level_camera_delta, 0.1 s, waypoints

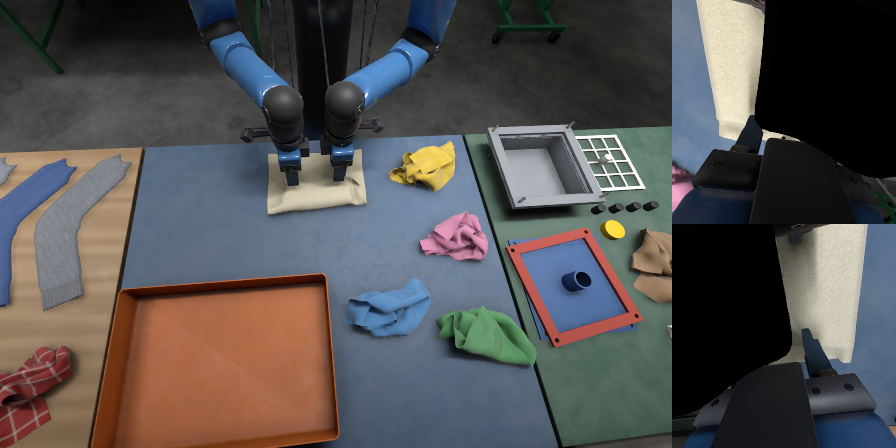R -75 670 424, 0 100 -1, 13 -1 -99, 50. L 41 669 441, 0 100 -2, -13 2 99, 50. Base. Camera 704, 5 92 39, 100 -6 0

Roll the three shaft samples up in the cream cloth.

R498509513501500500500 L507512514503500500499 B500500500
